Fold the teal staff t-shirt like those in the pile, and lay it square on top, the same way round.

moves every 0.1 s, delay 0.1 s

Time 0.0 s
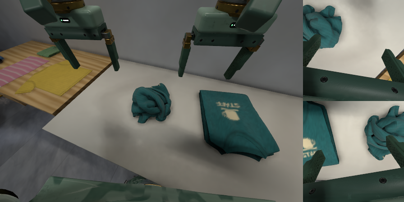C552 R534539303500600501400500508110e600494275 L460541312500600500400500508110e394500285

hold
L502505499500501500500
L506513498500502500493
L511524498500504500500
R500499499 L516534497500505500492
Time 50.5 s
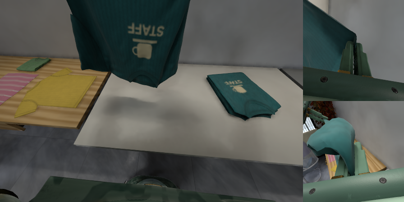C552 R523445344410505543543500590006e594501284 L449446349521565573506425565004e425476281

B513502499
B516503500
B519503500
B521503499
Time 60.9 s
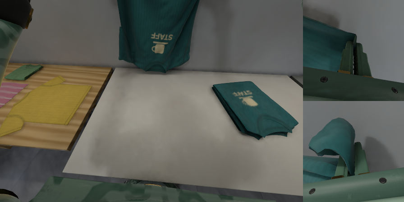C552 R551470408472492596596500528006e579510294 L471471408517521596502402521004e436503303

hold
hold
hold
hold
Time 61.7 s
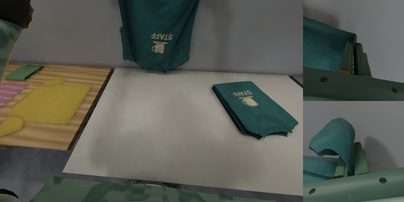C552 R551470408472492596596500528006e579510294 L471471408517521596502402521004e436503303

hold
hold
hold
hold
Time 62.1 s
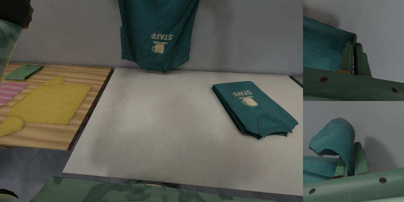C552 R551470408472492596596500528006e579510294 L471471408517521596502402521004e436503303

hold
hold
hold
hold
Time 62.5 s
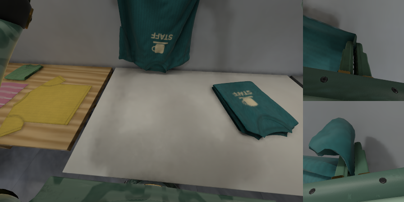C552 R551470408472492596596500528006e579510294 L471471408517521596502402521004e436503303

hold
hold
hold
hold
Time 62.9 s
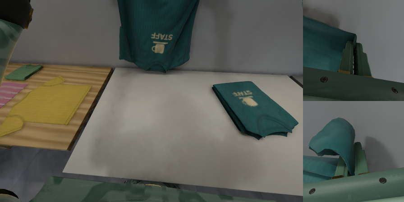C552 R551470408472492596596500528006e579510294 L471471408517521596502402521004e436503303

hold
hold
hold
hold
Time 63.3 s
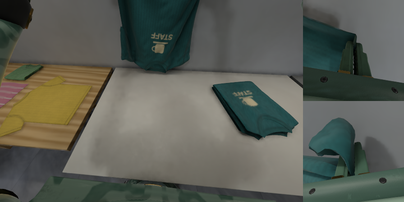C552 R551470408472492596596500528006e579510294 L471471408517521596502402521004e436503303

hold
hold
hold
hold
hold
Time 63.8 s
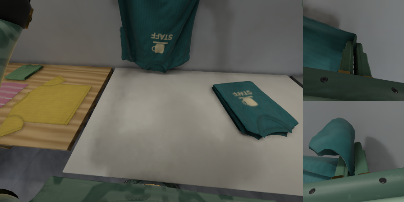C552 R551470408472492596596500528006e579510294 L471471408517521596502402521004e436503303

hold
hold
hold
hold
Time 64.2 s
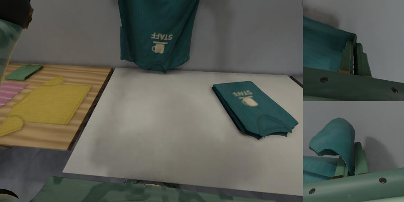C552 R551470408472492596596500528006e579510294 L471471408517521596502402521004e436503303

hold
hold
R500500499
R500505498 L499505499500500500500
R500512497 L499512497499500500500
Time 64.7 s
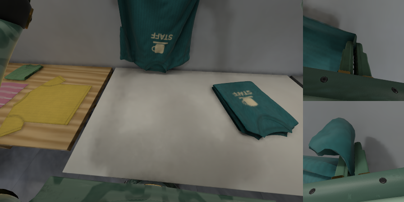C552 R551470408472492596596500528006e579510294 L471471408517521596502402521004e436503303

R500518493500498498500 L499520494497500500500e482512505
R498522488501496495500 L499524489495500500500e477513503
R497521481501494493500 L499521482495500500500
R496516475501492491500 L498516477495500500500
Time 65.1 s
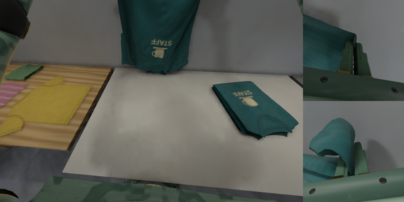C552 R550478405468493595595495531006e587515292 L471479405517526595502403526004e429508304

R496513472501492490500 L497514474495500500500
R496513471501492491500 L497514474495500500500
R496514472501492491500 L497515475495500500500
R496516473502492491500 L497516475494500500500
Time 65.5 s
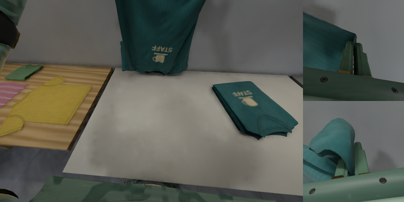C552 R549484394457496590589483541006e600520288 L470486394517532593503405532004e420512304

R496517473501492491500 L497516475494500500500
R496517473501492491500 L497517476494500500500
R496517474501492491500 L497518476494500500500
R497518474501492491500 L497518476494500500500
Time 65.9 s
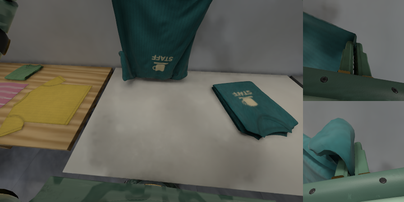C552 R547492383448500585582471550006e609524282 L469493384517539590503408539004e412515302

R497518474501493492500 L497518477494500500500
R497518474501493492500 L498518477494500501500
R497518475501492491500 L497518477494499501500
R497518475501492491500 L497519477494499500500
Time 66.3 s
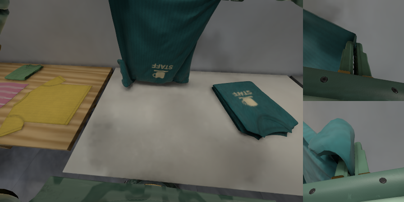C552 R545500373440505580572461557006e616527276 L468500374517546587504411546004e406517300

R497519475501492491500 L497519477494500500500
R497519475502492491500 L497519477494500500500
R497519475502492491500 L497520477494500501500
R498520475501492491500 L497520477494499501500
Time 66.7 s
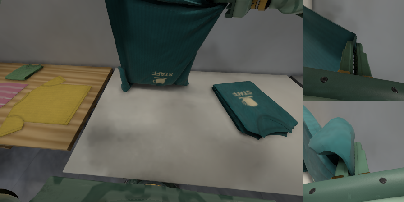C552 R544508363433511573560451563006e621530271 L468508365517553583504415553004e401518298

R498519475501492491500 L497520478494499500500
R498520475501492490500 L497520478493500500500
R498520476501492490500 L497520478493500501500
R498521476501492490500 L497520478494499501500
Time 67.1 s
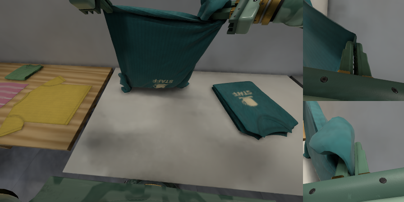C552 R543517353427519566546443568006e625533265 L467516355517559579505420560004e397519295

R498521475501492490500 L497521478494499501500
R499521475501492491500 L497521478494500500500
R499521476501491491490 L497521478494500500500
R499521477502491490500 L497521479494499501500
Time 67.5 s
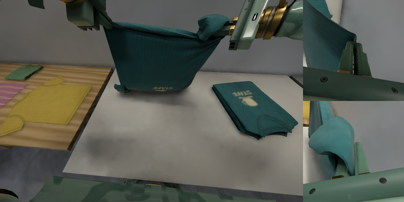C552 R542526343423527558531437571006e628535260 L466525346517565574505425565004e393520293

R500517482501493492500e504498492 L497517483494499501500
R500512486500495494500 L498512487
R501506492 L497507493
R501502496
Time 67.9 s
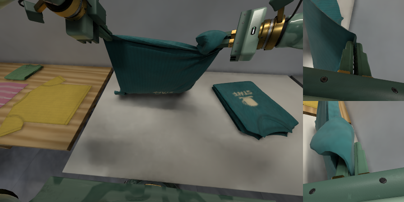C552 R541532336421533552519433572006e630535256 L466531340516570570506428570004e390520291

hold
L499500499499499500500
hold
hold
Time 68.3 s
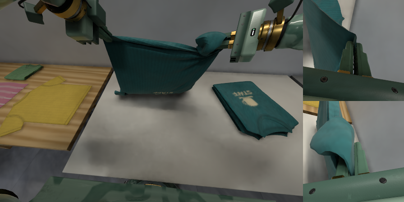C552 R541533336421534552519433572006e630535256 L466531340516570570505429570004e390520291

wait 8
L498501500
R502499501 L498501501 B499500500
R502500503 L498500502 B497500500
R502500503 L499500503 B495500500
R502499504 L499500505 B494500500
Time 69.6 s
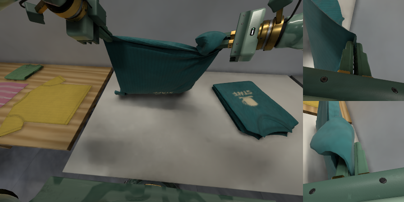C552 R541533337421534552519433572006e630535257 L466531341516570569505429570004e390520291

R503499506 L499500507 B493500500
R503500508 L499500509 B491500500
R502500509 L499501509 B490500500
R502499510 L499500510 B489500500
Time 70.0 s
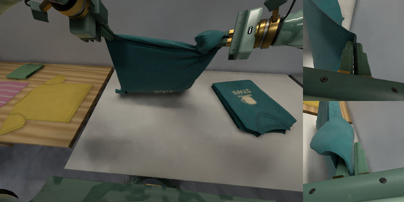C552 R541533340421534552519433572006e629536259 L466531344516570569505429570004e392521292

R503499511 L499500512 B487500499
R503499513 L499501513 B486500499
R504499513501500498500 L499500513 B486500500
R503500514 L499500514 B485500500
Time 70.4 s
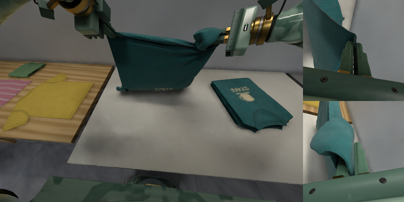C552 R541533346421534551519433572006e627536263 L466531349516570569505429570004e393522294

R503500515 L499501515 B484501500
R503500515 L499501515 B484501500
R503499515 L499500515 B484500500
R504500516 L499500517 B483500499
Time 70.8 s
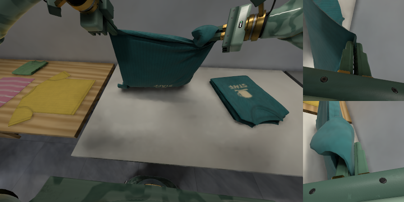C552 R542533352421534552518433572006e624537267 L467531356516570569505429570004e396524296

R504500516 L499501517 B483500499
R503500515 L499500515 B483500500
R503499515 L499500515 B484500500
R504499515 L499501515 B485500500
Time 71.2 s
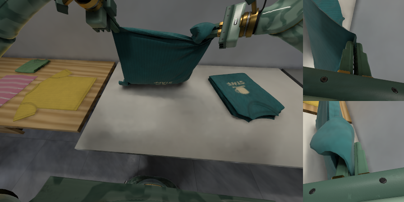C552 R542533360421534552518433572006e620537272 L468531363516570569505429570004e399525298

R504500515 L499501515 B485500500
R504500514 L499501514 B485500499
R503499512 L498500513 B486500499
R503499511 L498500512500499501500 B487500500
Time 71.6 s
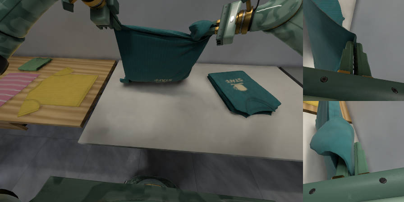C552 R543533366421534551518433572006e616537276 L468531370516570569505429570004e402526300

R503500511 L498500512 B488500500
R503500510 L499500510 B490500500
R504499508 L499500508 B491500500
R503499507 L498501507 B492500500
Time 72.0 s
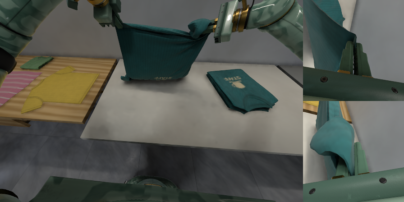C552 R543533371421534552518433572006e613537280 L469531375516570569506429571004e405526302

R503499505 L498500506 B494500500
R503499503 L498500504 B496500500
R503500503 L498501503 B497500500
hold
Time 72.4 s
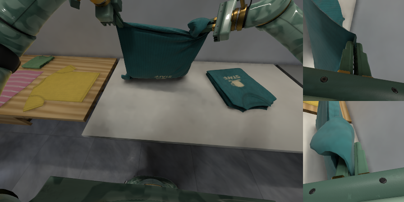C552 R544533374421534552518433572006e611537281 L469531378516570569506429570004e407526303

L497500500
hold
hold
hold
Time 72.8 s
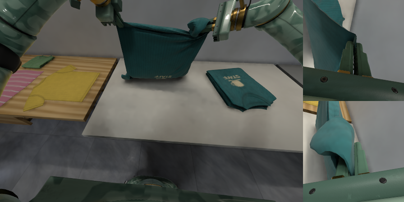C552 R544533375421534552518433572006e611537282 L469531378516570569506429570004e407526303

R500499499500500500500 L500499499500500500500
hold
hold
hold
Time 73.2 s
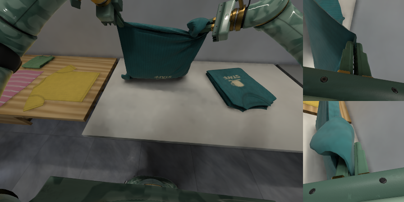C552 R543533375421533552519433572006e610537282 L469531378516570569506429570004e407526303

R501503494500499498500 L497504495
R501508488501498497500 L496509490499499500500
R501514483501497497500 L496515484497499500500
R501518479500496496500 L496519480
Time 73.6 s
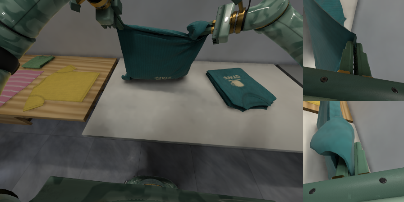C552 R543535372421534551517432572006e612538280 L469533375516571569506430571004e406527302

R501519477500496495500 L496521479496500501500
R500519477501496495500 L495521478496500501500
R500520477501496495500 L495521478496499500500
R501521477500496494500 L495521479496499500500
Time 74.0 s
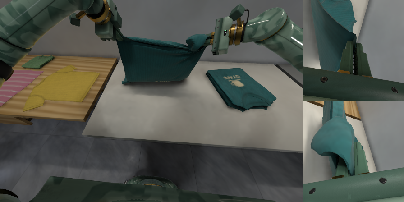C552 R542544363421538548510431571006e617541275 L468542366516573566506433574004e400530300

R501520477500496494500 L496520479496499501500
R501521477501495495500 L496521479496499501500
R501520477501495495500 L496521479496499501500
R501520478501495495500 L496521479
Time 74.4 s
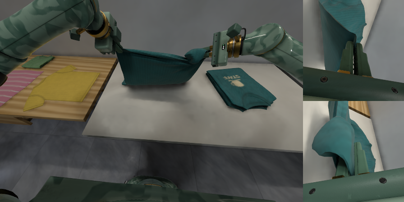C552 R542553354421542544501430571006e621544270 L467551358515577562506436577004e396533297

R502520477502494494500 L495521479496499501500
R501521477504492493500 L495521479495499501500
R501521477506491492500 L496521479495499501500
R501521477506490492500 L496522479496499501500
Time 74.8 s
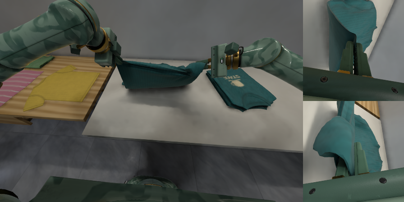C552 R541562345421547539490426567006e624546265 L466559349515580559506440580004e392535294

R502521477506490492500 L496522478496499501500
R502522478506490492500 L496521479496499501500
R501521478506490492500 L496521479495500501500
R501521478506490492500 L496521479495500501500
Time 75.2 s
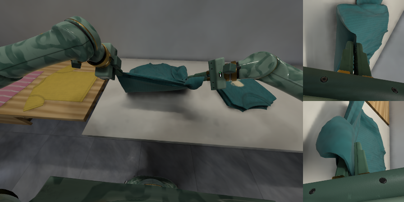C552 R540571336420551533474422557006e627548260 L466568341514583554506445583004e389538292

R502521477506490492500 L495521479496499501500
R502521477506490492500 L496521479496499501500
R502522478506490492500 L496522479496499501500
R503522479506491492500 L496522480495499501500
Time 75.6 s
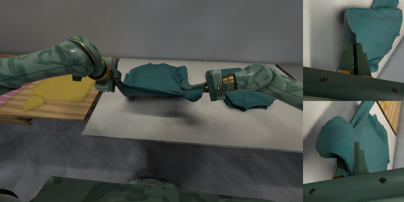C552 R540580327421556527459421545006e628550257 L465577332514586550507449586004e387541290

R502522479506491492500 L496521480495499501500
R502522478506490492500 L496522479495499501500
R503522479506490492500e504498493 L495522479495499501500
R503522479506491492500e503497494 L495522480495500501500
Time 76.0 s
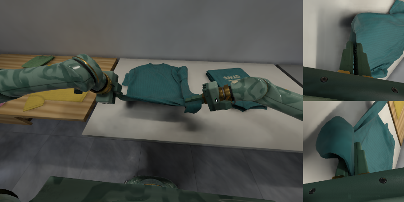C552 R539590319423560522447421532005e630551253 L465586324514589544506455589004e386544288

R503522479506491492500 L496522480495500501500
R503523479506491492500 L496522480495499501500
R504523479506491492500 L496522480495499502500
R504523480506491492500 L495523480495499502500
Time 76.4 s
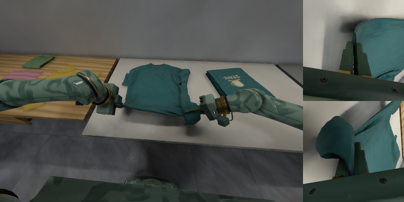C552 R539599310427565518437424517005e631552251 L464596316514591538507461592004e384548286

R503524481505492493500 L495523480495499501500
R503523482504494494500 L496524481495499501500
R503524482 L496524482494500501500
R503523483 L496523483494500502500
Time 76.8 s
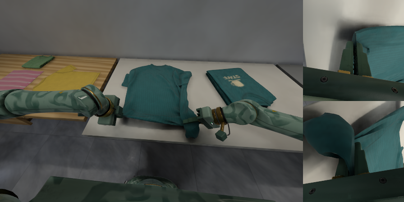C552 R539609303429569516431428505005e631554249 L464606308513594532507467594004e384553284

R503519486 L496519485495499502500
R503514490 L496514489496499501500
R504508494 L496508494
hold
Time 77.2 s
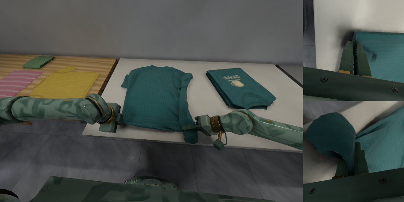C552 R538615299429569516431428505005e631556247 L463613304513596526507473596004e384557283

L497501498
hold
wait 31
R504501498498499497517 L497503499499500501518
R504497498 L497506499
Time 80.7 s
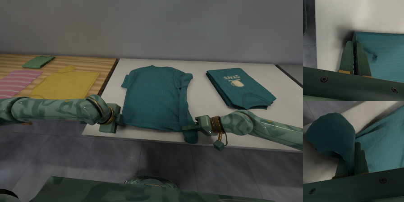C552 R538615298429568516431428504005e631556246 L463613304513596526507473596004e384557282

L498505498499499501500
R503500499499500498513 L500501498499499501511
R510490498500500499500 L498495497
R520484498500500499510 L496490496500500500506
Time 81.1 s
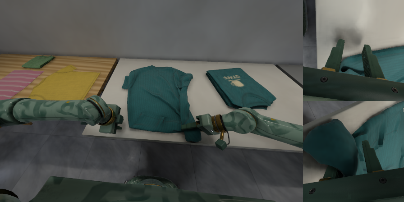C552 R539613298430570515430429505033e632555246 L462615304512596525507474596033e384558282

R525479498 L494484496
R524481497499500500503 L493481495
R517484499499500497500 L495482498498495499500
R509486500498499494500 L497484500497489499503
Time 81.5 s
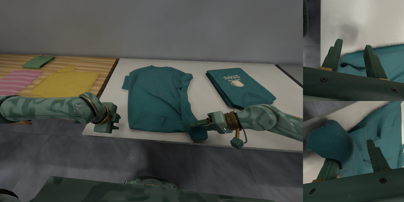C552 R549606297431570515429429505046e635548238 L460608302512596525507474596039e381554281

R504486500498499493500 L498486501497486499500
R503487500498499492503 L498487500497486498500
R503488499498499492500 L498487499497486498500
R504488500498499492500 L498488499497486498500
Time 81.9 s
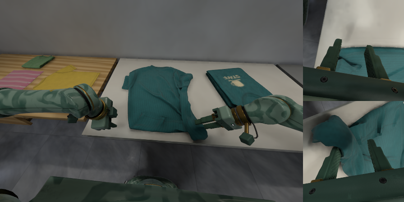C552 R552600297438578513422437506049e636545239 L458602302509597523488478597042e381549282

R504488500498499492500 L498488500497486499500
R503489499498499492503 L498488501497485499503
R503489499498499492500 L498488502497485498500
R503490500498499492500 L498489502496486498504
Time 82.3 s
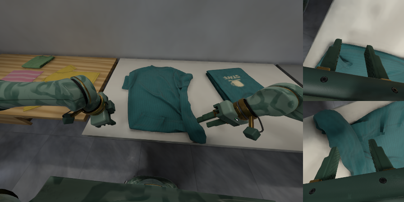C552 R554595297448585510415447507052e635544242 L457597302507598521467483593042e381545284

R503490500498499491500 L498490502496486498500
R502491500498499491503 L498490503497486499500
R502492499499500492500 L498490504497486499500
R503492499499500492500 L498491504497486498500
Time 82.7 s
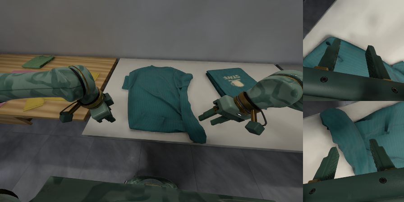C552 R555590297459591507409459507055e634542247 L456592303505598517447488584046e381541284

R503492499498499492500 L498492504497486498503
R502493499498499492500 L498492505497486499500
R502495500498499492500 L498493506497486499500
R502496499498499492504 L498493506497486498500
